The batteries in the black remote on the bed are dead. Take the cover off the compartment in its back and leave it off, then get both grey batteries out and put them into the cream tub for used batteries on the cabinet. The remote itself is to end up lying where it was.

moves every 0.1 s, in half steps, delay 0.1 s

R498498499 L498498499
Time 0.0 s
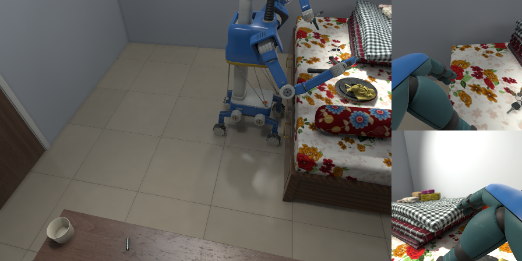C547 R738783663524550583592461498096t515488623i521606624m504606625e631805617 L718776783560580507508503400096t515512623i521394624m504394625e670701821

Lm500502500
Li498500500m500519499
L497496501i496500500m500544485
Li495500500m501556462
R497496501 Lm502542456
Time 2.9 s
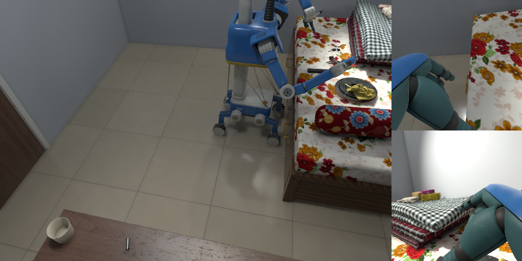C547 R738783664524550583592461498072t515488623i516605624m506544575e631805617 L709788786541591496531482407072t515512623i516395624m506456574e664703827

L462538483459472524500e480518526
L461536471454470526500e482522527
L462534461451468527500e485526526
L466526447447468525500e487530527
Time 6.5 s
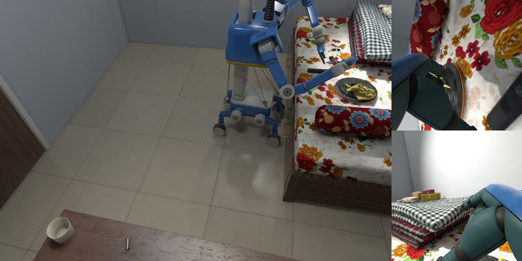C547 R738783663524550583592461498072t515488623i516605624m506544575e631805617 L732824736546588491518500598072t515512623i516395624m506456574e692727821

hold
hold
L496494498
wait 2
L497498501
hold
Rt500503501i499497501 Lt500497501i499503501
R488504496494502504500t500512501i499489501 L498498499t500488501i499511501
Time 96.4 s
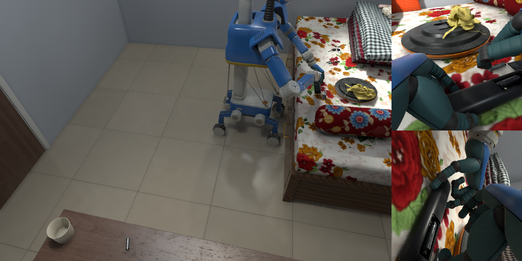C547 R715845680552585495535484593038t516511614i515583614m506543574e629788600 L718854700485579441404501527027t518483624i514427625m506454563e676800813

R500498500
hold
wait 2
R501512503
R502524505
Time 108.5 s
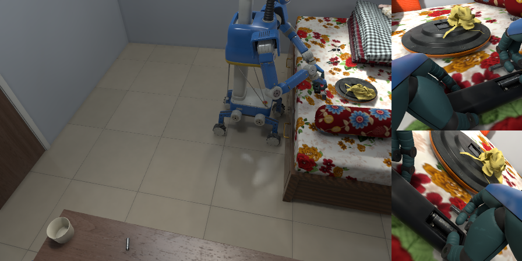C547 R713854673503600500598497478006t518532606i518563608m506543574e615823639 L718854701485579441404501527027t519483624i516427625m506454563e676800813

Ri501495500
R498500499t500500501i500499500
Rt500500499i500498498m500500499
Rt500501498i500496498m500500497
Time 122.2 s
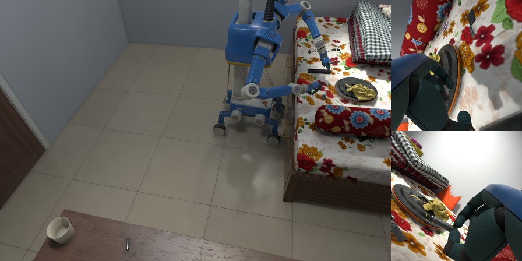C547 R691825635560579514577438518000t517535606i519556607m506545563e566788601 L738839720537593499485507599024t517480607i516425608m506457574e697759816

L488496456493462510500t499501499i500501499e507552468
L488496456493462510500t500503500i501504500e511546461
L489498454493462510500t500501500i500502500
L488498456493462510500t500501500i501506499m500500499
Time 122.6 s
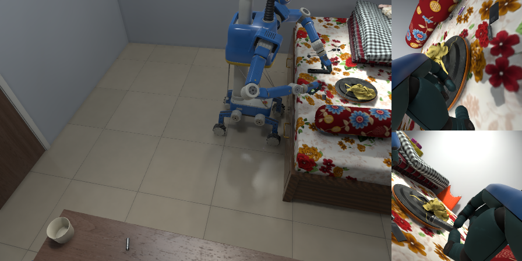C547 R691825634560579514577438518000t517535606i519556607m506545563e566789601 L735839710529596504455510589017t517476606i517432608m506457574e699773808

L489498459493462510500t500498500i500503500m500500501
L490498457493462510500t500495500
L488498456493462510500m500500501
L488500456493462510500t500499500i500502500
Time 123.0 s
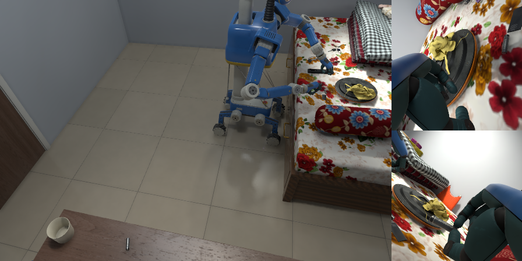C547 R691825634560579514577438518000t517535606i519556607m506545563e566789601 L733839702521598506434510575013t517474606i518435608m506457574e700780801

L488500456493462510500t501497498i501505498m500500498
L488500456493462510500t500500499i500501499m500499500e503530436
L489500454493462510500t501499500i500498500
L489500454493464510500t500500501m500500501
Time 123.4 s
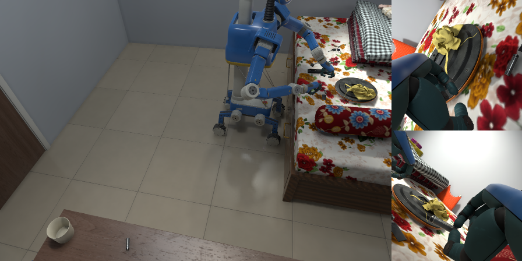C547 R691825634560579514577438518000t517535606i519556607m506545563e566789601 L730840693512599505416508553008t518471605i518438607m506457573e700788788

L487504453492464512500
L485508450493462510500
L484512447493464510500
L483520449495476506500
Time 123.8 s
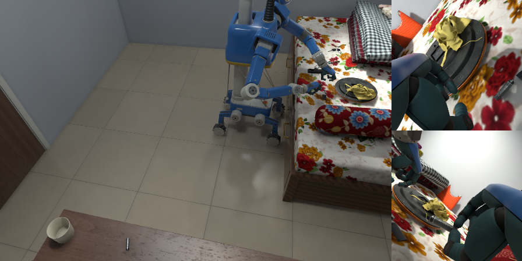C547 R691825634560579514577438518000t517535606i519556607m506545563e566789601 L727841681502600502403502525009t518471606i518435607m506457574e698796769

L486526457
L490518475
hold
L499498502
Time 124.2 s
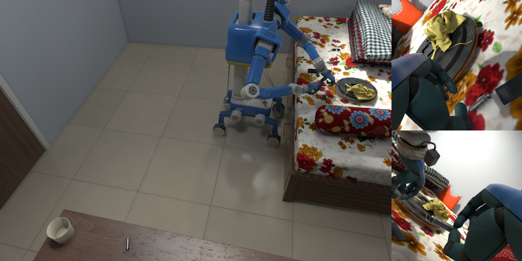C547 R691825634560579515577438518000t517535606i519556607m506545563e566789601 L725846674500600500402500518009t518471606i518435607m506457574e696798763

L499498502500500500500
hold
hold
L501514503500498500500e500500500
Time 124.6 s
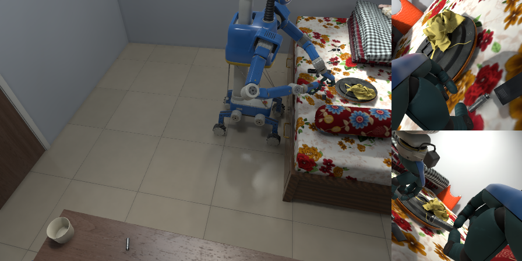C547 R691825634560579515577438518000t517535606i519556607m506545563e566789601 L725846674500600500402500518009t518471606i518435607m506457574e696798762

L502532505e496506500
Rt501505498i500496499 L502540505500498500500e491510500
L501536503
L499528502
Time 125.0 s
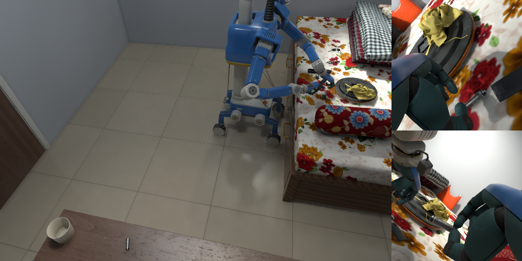C547 R691825634560579515577438518000t517536606i519556608m506545563e566789601 L725852674500600501401500517009t518471606i518435607m506457574e694799762

L499524502
L499518502
L499512502
hold
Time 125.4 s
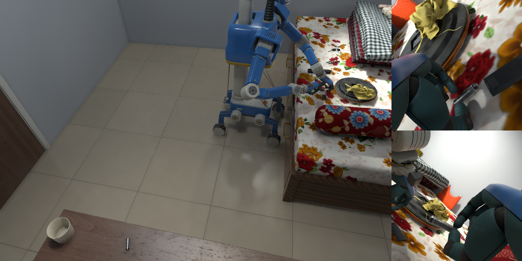C547 R691825634560579514577438518000t518536606i518556608m506545563e566789601 L725857674500600500401500517009t518471606i518435607m506457574e693801762

L499500502
hold
hold
Lt500495500i500504500
hold
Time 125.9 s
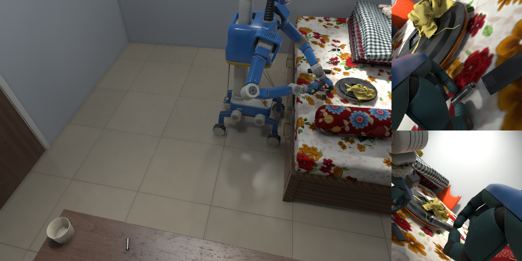C547 R691825634560579515577438518000t518536606i518556608m506545563e566789601 L725858674500600500401500517009t518470606i518435607m506457574e693801762

Li500505500
Li501505500
Lt500499500i501505500
Lt500503500i501505500
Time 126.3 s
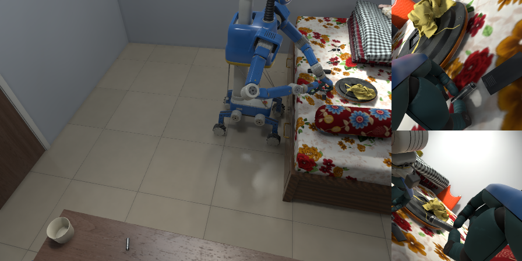C547 R691825634560579515577438518000t518536606i518556608m506545563e566789601 L725858674500600500401500517001t518465606i519442608m506457574e693801762

Lt500504500i500505500
Lt500500499i500501499
Lt500496498i500501498m500500498
Lt501493497i501502497m500500497
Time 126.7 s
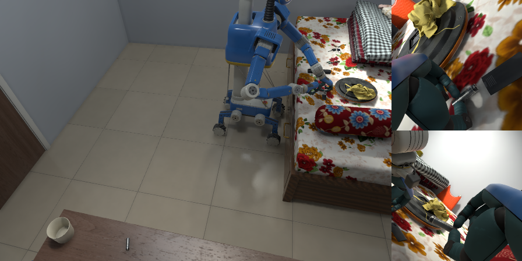C547 R691825634560579515577438518000t518536606i518556608m506545563e566789601 L725858674500600500401500517002t518468606i519445607m506457574e693801762

Lt501495498m500500497
Rt501504498i501496497 Li501504499m500500497
Lt500496499m500500497
Li500505498m500500497
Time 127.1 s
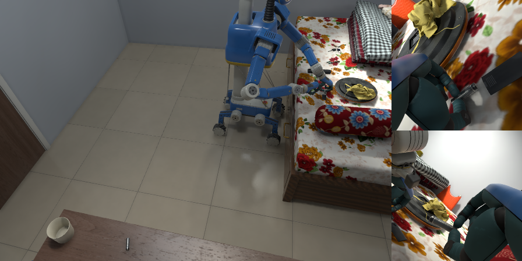C547 R691825634560579515577438518000t518536606i519556608m506545563e566789601 L725858674500600500401500517000t518465605i519445607m506457570e693801762

Lt500495499i500505498m500500497
Lm500500497
hold
L500494500i501506497m500500497
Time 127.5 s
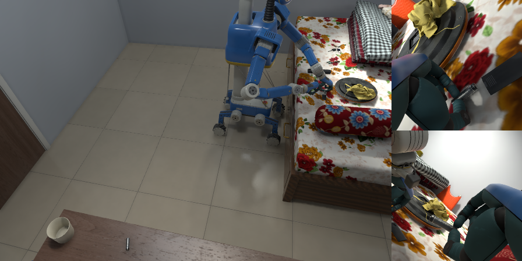C547 R691825634560579515577438518000t518536606i519556608m506545563e566789601 L725858674500600500401500517000t518465606i519445608m506457566e693801762

L500490500
L499484502
L499478502m500499498
L499468502
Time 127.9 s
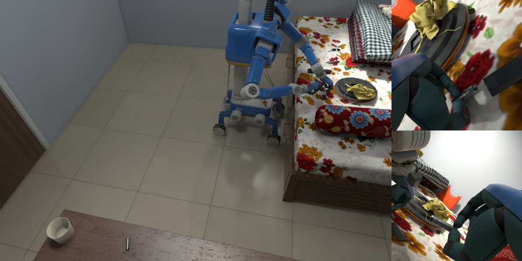C547 R691825634560579515577438518000t518536606i519556608m506545563e566789601 L725856674500600500401500517000t518465606i519445608m507456564e693800762

L499458502
L499450502
L499448502e515480501
L499458502e513482500
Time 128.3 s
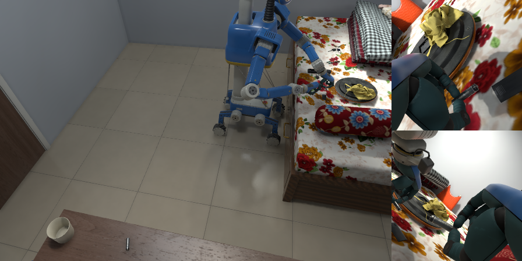C547 R691825634560579515577438518000t518536606i519556608m506545563e566788601 L725847674500600500401500517000t518465606i519445608m507456563e696798763

L499478502
hold
hold
R503494508 L500488518496506494500
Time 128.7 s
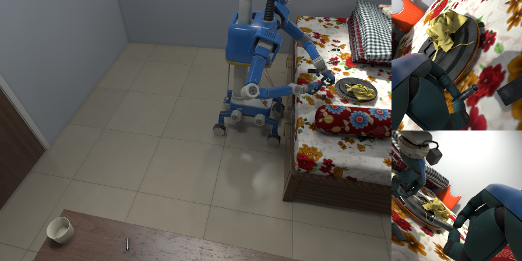C547 R691825634560579515577438518000t518536606i519556608m506545563e566788601 L725844674500600500401500517000t518465606i519445608m507456563e696797763

R505490512 L498478535493512487500
R509488518 L496470554488518483500
R512486521 L494464562487522480500
R513484524 L495460569487526478500
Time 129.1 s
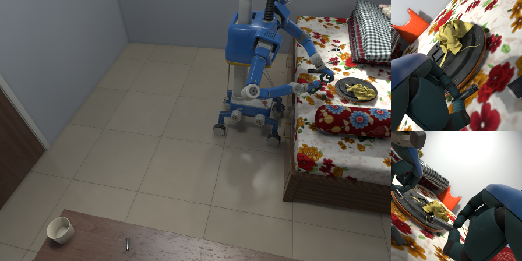C547 R693823637560579515577438518000t518536606i519556608m506545563e567790601 L725840681509599494404510526000t518465606i519445608m507456563e697796772

R513484522 L495460569487526476500e494472611
R512486521 L495462569487526476500e488466608
R512486521 L496462567487526476500e481462609
R513484522 L496462567487526478500
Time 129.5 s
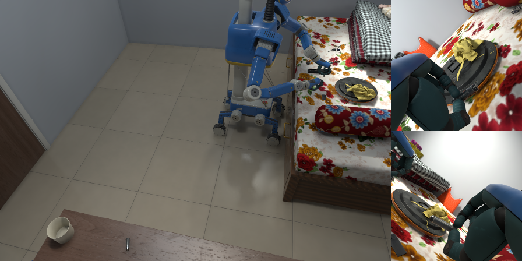C547 R695821641560579514577439518000t518536606i519556608m506545563e570794602 L725832695524596483414529541000t518465606i519445608m507456563e695791795

R514484521 L495462569487524478500
R513486520 L495462569487524478500
R512486521 L496462567487526478500
R512486521 L497460568487526476500
